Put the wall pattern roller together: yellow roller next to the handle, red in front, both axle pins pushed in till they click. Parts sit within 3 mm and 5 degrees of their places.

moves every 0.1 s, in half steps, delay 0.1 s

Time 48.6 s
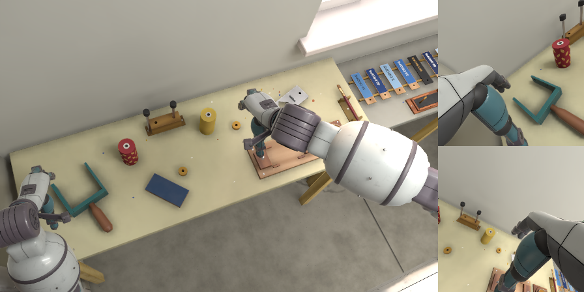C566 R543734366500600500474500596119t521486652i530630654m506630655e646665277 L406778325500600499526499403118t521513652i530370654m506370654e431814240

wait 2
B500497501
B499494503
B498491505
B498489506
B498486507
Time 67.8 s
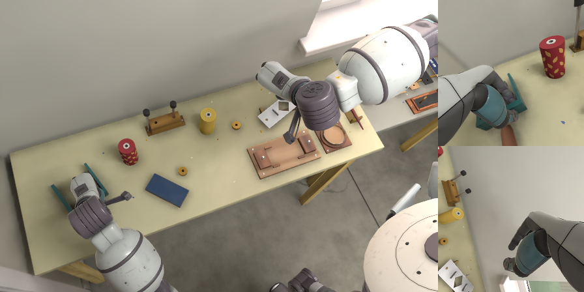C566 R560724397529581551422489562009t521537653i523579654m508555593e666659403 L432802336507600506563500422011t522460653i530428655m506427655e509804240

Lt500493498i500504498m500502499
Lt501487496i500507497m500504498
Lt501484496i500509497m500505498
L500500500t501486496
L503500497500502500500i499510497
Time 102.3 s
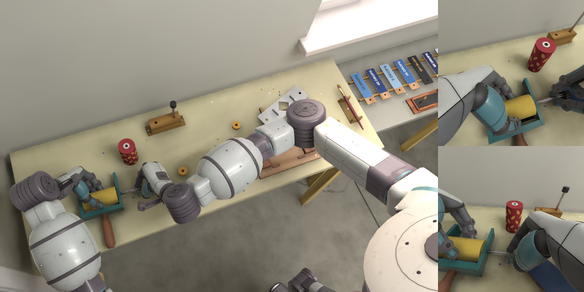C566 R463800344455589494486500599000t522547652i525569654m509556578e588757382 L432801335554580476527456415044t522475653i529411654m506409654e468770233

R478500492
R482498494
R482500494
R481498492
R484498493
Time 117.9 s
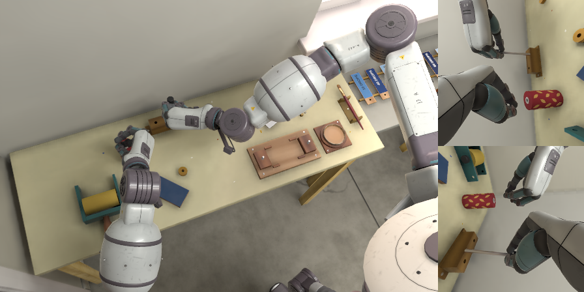C566 R487766399464556575407478471000t522545652i525568654m509556579e623687410 L452770365435567535457504410000t521449653i530436654m506438653e469772220

L503502497501502502500t500502500i500498500m500495501
L507508497502504506500t500515501i500485501m500486501
L515512493505506509500t501525501i501474501m500473501
L524512491506510513500t500528500i499474500m500472500
L534512485507512518500i499481499m500480499
L543512480509514521500
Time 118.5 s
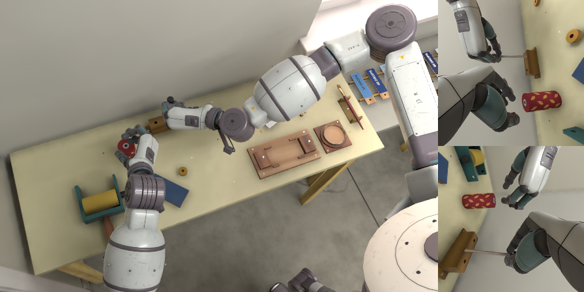C566 R487766399464556575407478471000t522545652i525568654m509556579e623687410 L455772364432562540452504412039t522472654i531412655m505412655e470774215

L545518479509516521500m500496500
L540524483508516519500
L531534488507512515500
L519544492506508511500
L512542496503506507500
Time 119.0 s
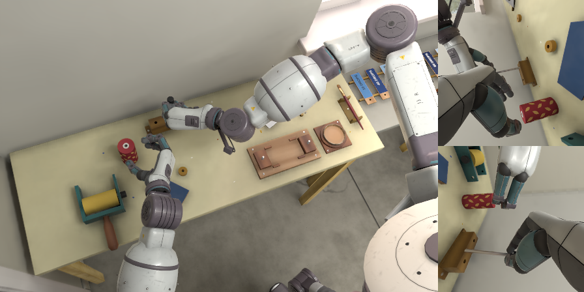C566 R487766399464556575407478471000t522545652i525568654m509556579e623687410 L465777360429547553441501419058t521481653i530403654m505402654e474777204

L507532497502504506500
L503520497
Rt501505499 L502508499
hold
L500500500
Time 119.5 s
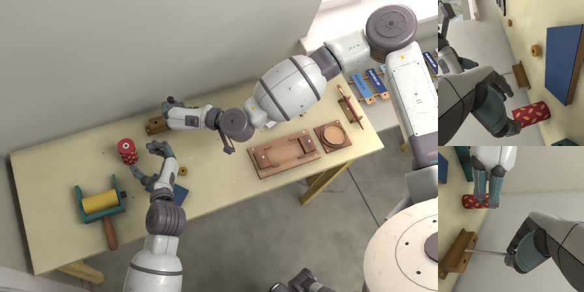C566 R487766399464556575407478471000t522545652i525568654m509556579e623687410 L467784360429542556438500421058t521481653i530403654m505402654e477779200

hold
L495506504
L489512509
L480522513
L474528519
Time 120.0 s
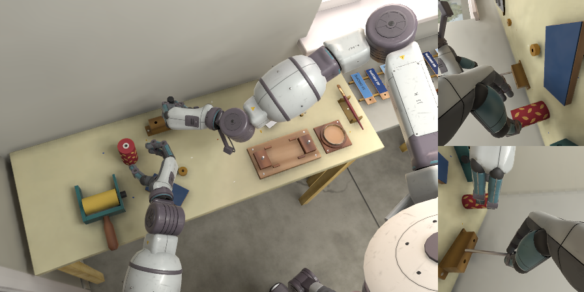C566 R487766399464556575407478471000t522544653i525568654m509556579e623687410 L466785360429542556439500421058t521481653i530403654m505402654e477779201

L471530521
L474528521
L477526519500502500500
L477526519
L478522515
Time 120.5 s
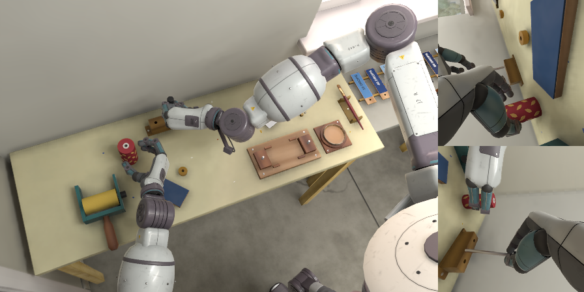C566 R487766399464556575407479471000t522544653i525568654m509556579e623687410 L459793366429542556438500421058t521481653i530403654m505402654e477780204

L484518513
L491510508
hold
L500500500
hold
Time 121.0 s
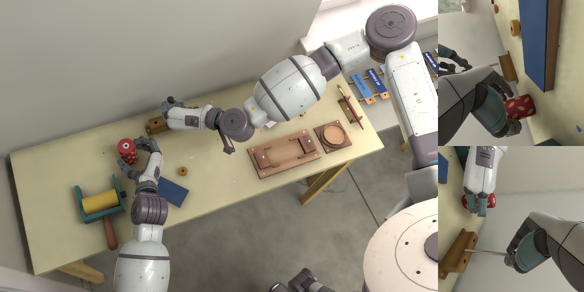C566 R487766399464556575407478471000t522544653i525568654m509556579e623687410 L456797368429542556438500422058t521481653i530403654m505402654e476779206

Lt500499500
Lt500495500i500504500m500504500
Lt500494500i500505500m500505500
Li500505500m500505500
Lt500496500i500505500m500505500
Lt500502500i500505500m501500500
Lt500502500i500505500m500499500
